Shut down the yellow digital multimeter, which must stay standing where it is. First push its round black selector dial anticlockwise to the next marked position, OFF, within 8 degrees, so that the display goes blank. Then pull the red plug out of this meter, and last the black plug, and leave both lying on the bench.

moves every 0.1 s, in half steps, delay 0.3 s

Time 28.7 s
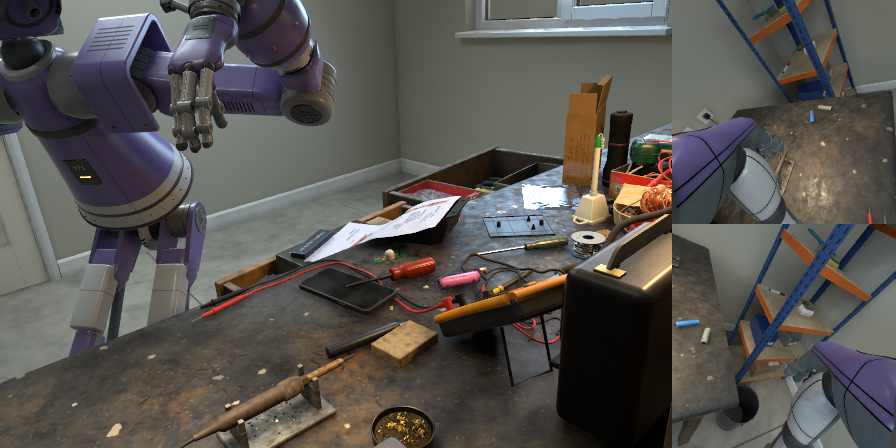C522 R345540402500600500483500401096t515488623i521606624m504606625r487607622e280514448 L454532423500600500517500599096t515512623i521394624m504394625r487393622e485534495

hold
R500504500 L500504500
R500516500e497508500 L500514500e498520494
R500530500e496518498 L500528500e497538487
R499540498e496532495 L502540499e496552485
R499546498e498540494 L499548498e495558486
R500558500502500499500e495546494 L499558498e494564492
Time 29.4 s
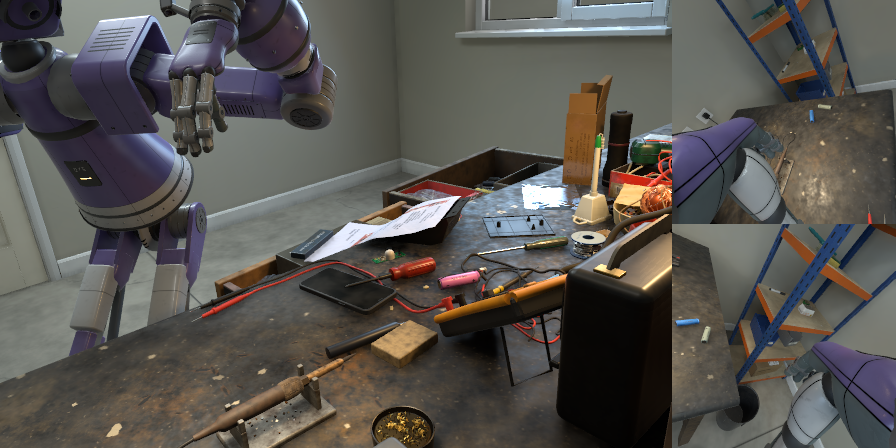C522 R345543402500600500483500401096t515488623i521606624m504606625r487607622e280515448 L454535423500600500517500599096t515512623i521394624m504394625r487393622e484535494

R500556500e495544494 L499556498502500499500e494560492
R500544500e498538494 L502544499e497550492
R500536500e499534493 L500536500e497544492
R500534500e499532493 L500534500e498542494
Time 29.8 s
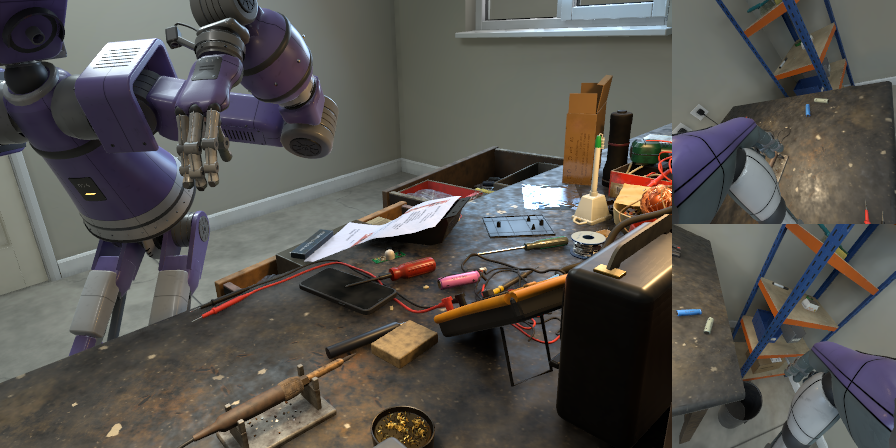C522 R345554402500600501483501401096t515488623i521606624m504606625r487607622e279523447 L454546422500600501517499599096t515512623i521394624m504394625r487393622e483548492

R500534500e499532493 L500534500e497544492
R500536500e499532493 L500534500e497542492
R500534500e499532493 L500534500e498540494
R500536500e498534491 L500536500e498544491
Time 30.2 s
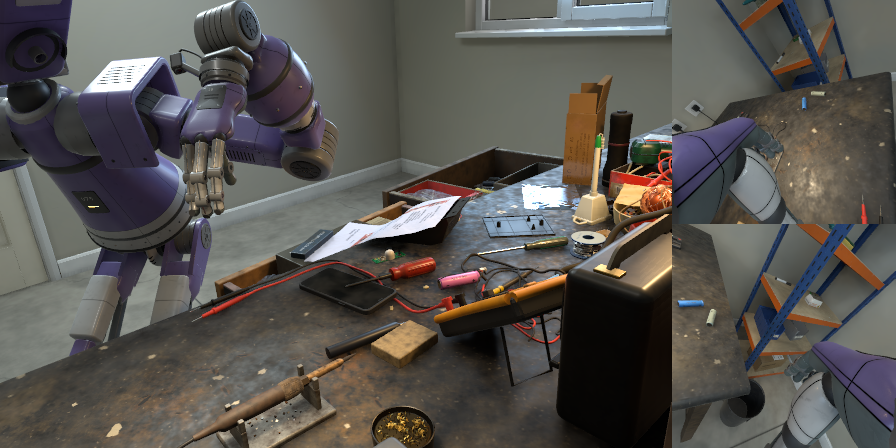C522 R345562402500600501483501401096t515488623i521606624m504606625r487607622e278531446 L454554422500600501517499599096t515512623i521394624m504394625r487393622e483558490

R500538500e500538490 L500540500e496550488
R500538500e500538490 L500538500e496550488
R500536500e500536490 L500538500e496550488
R500532500e500534490 L500532503498500501500e497546487
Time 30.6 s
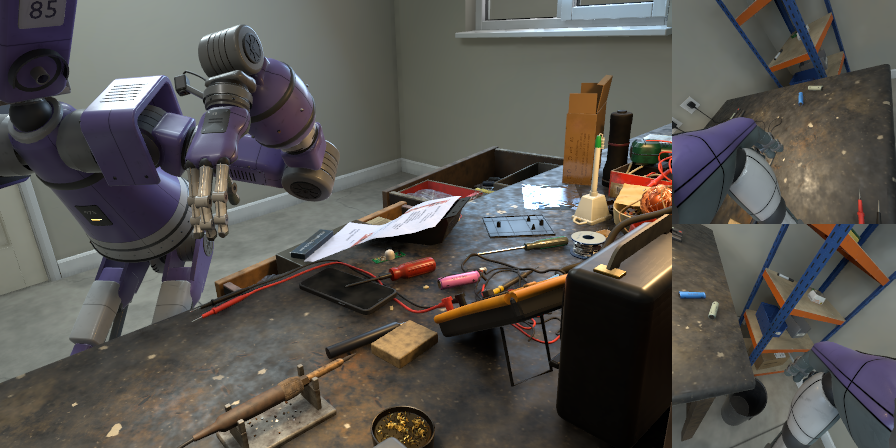C522 R345570402500600501483501401096t515488623i521606624m504606625r487607622e278539444 L454562422500600501517499599096t515512623i521394624m504394625r487393622e482567489

R500522500498500501500e500528490 L500522503e499538483
L501510502e499522486
R501498502
hold
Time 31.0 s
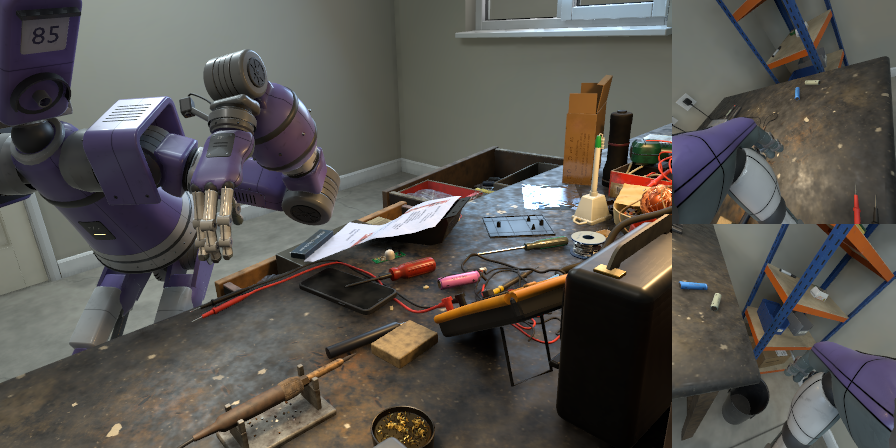C522 R345578402500600500483501401096t515488623i521606624m504606625r487607622e277547442 L454569423500600500517500599096t515512623i521394624m504394625r487393622e481578486

hold
hold
hold
Li499500500m500504500
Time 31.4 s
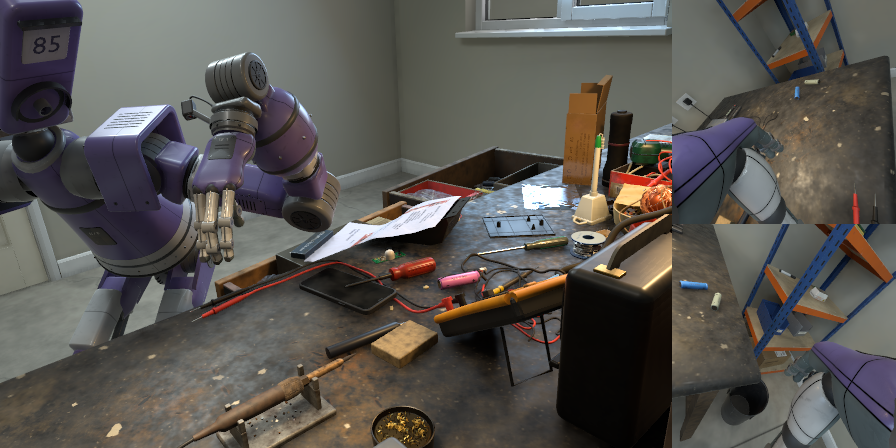C522 R345577402500600500483500401096t515488623i521606624m504606625r487607622e278548442 L454570423500600500517500599096t515512623i521394624m504394625r487393622e481581484

Li498500500m500524497r500516501
Li496500500m501551480r500543492
Li495500500m502556456r502563465
Lm502536456r503550448
Lm501514472r503524456
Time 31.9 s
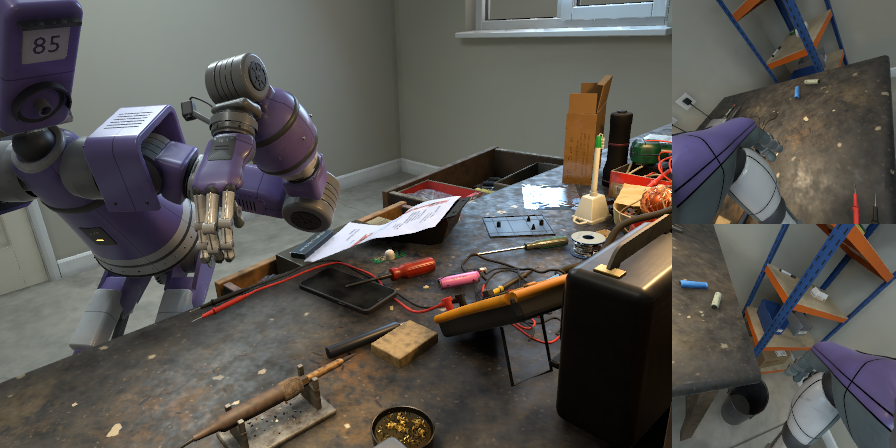C522 R345578402500600500483500401096t515488623i521606624m504606625r487607622e278548442 L454570423500600500517500599096t515512623i520394624m504408624r487402622e481581484

Lm501503491
Lm500501495r500501493
Lt500499500i500502500m500500496r500499496
L503500500t500493501i500507501
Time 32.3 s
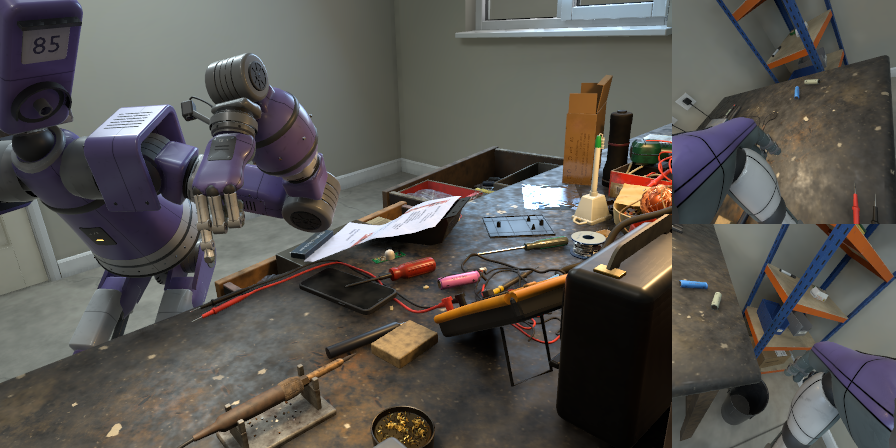C522 R345578402500600500483500401096t515488623i521606624m504606625r487607622e278548442 L454570423500600500517500599071t515512623i515396624m506456579r490460572e481581484

L506500498t500488502i500512501r500499498
L506500498t500485501
Lt500487500
Lt500490500i500506499
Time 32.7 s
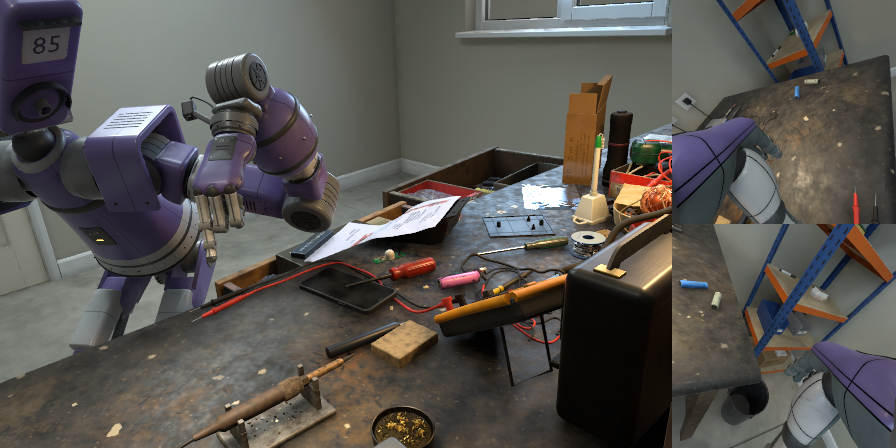C522 R345578402500600500483500401096t515488623i521606624m504606625r487607622e277548442 L454570423500600500517500599063t515508624i515404627m506456575r490459567e481581484

Lt500489500i500509500
Lt500488500i500510500
Lt500490500i500511500
Lt500491500i500511500
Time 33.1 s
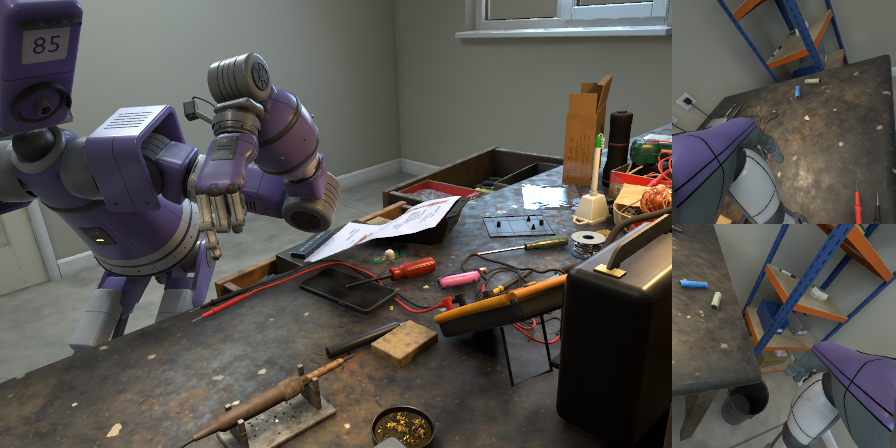C522 R345578402500600500483500401096t515488623i521606624m504606625r487607622e277548442 L455570423500600500517500599044t515493624i515412626m506456575r490460566e481581484

Lt500492500i500512500
Lt500491500i500506500
L503500500500502500500t500495500i500507500
L510498497500504500500t500496500e503494510
